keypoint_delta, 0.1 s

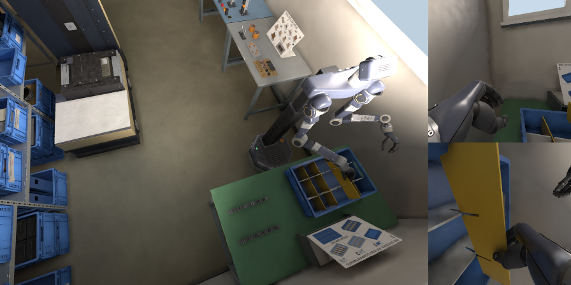R 1130 1337 303, 26 68 -68, 88 13 46, 0, tips 15 39 125, 22 55 126, 4 54 125, -13 50 122, -28 51 109. L 1391 1184 485, -19 69 -69, -68 41 60, 25, tips 15 -27 124, 21 -67 125, 4 -67 125, -12 -67 122, -28 -70 109. Base. Camera 2326, 7 92 39, 100 -8 0

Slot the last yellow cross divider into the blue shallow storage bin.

R499515503505500502497499498t499515495i499490496m499500500r500497499l500500500 L500500500 B500500500
